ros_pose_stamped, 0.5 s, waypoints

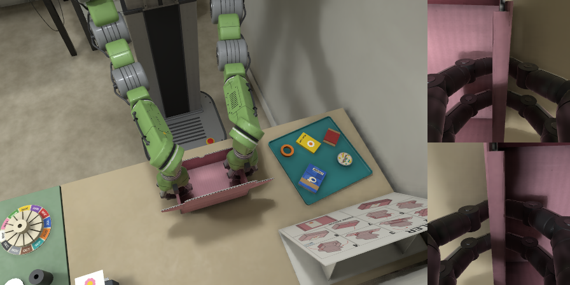R 579 -124 807, 0 0 -100, 1 100 0, 3, tips 19 -10 143, 18 10 143, -18 10 143, -18 -9 143. L 579 96 809, 0 0 -100, 0 100 0, 3, tips 19 10 144, 18 -9 143, -18 -9 144, -18 10 144. Base. Camera 978 -129 1826, -46 15 -88, 30 95 1
right_pose: {position: {x: 0.5786, y: -0.1244, z: 0.8074}, orientation: {x: -0.004, y: -1.000, z: -0.001, w: 0.002}}
right_gripper: {position: 0.0034}
right_thumb: {thumb_x: 0.0186, thumb_y: -0.0098, thumb_z: 0.1428}
right_index: {index_x: 0.0184, index_y: 0.0096, index_z: 0.1425}
right_middle: {middle_x: -0.0184, middle_y: 0.0097, middle_z: 0.1426}
right_ring: {ring_x: -0.0184, ring_y: -0.0095, ring_z: 0.1431}
left_pose: {position: {x: 0.5788, y: 0.0957, z: 0.8092}, orientation: {x: 0.002, y: 1.000, z: 0.000, w: 0.002}}
left_gripper: {position: 0.0031}
left_thumb: {thumb_x: 0.0186, thumb_y: 0.0097, thumb_z: 0.1436}
left_index: {index_x: 0.0184, index_y: -0.0094, index_z: 0.1434}
left_middle: {middle_x: -0.0184, middle_y: -0.0094, middle_z: 0.1435}
left_ring: {ring_x: -0.0184, ring_y: 0.0097, ring_z: 0.1436}
base: {forward: 0.0000, left: 0.0000, turn_left: 0.000}

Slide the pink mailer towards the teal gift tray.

right_pose: {position: {x: 0.5772, y: -0.1240, z: 0.8052}, orientation: {x: -0.004, y: -1.000, z: -0.001, w: 0.003}}
right_gripper: {position: 0.0000}
right_thumb: {thumb_x: 0.0185, thumb_y: 0.0046, thumb_z: 0.1349}
right_index: {index_x: 0.0184, index_y: -0.0119, index_z: 0.1312}
right_middle: {middle_x: -0.0184, middle_y: -0.0109, middle_z: 0.1321}
right_ring: {ring_x: -0.0184, ring_y: 0.0175, ring_z: 0.1271}
left_pose: {position: {x: 0.5774, y: 0.0953, z: 0.8081}, orientation: {x: 0.002, y: 1.000, z: -0.002, w: 0.000}}
left_gripper: {position: 0.0000}
left_thumb: {thumb_x: 0.0186, thumb_y: -0.0089, thumb_z: 0.1335}
left_index: {index_x: 0.0184, index_y: 0.0145, index_z: 0.1306}
left_middle: {middle_x: -0.0184, middle_y: 0.0158, middle_z: 0.1297}
left_ring: {ring_x: -0.0184, ring_y: -0.0181, ring_z: 0.1276}
base: {forward: 0.0541, left: 0.0617, turn_left: -0.003}
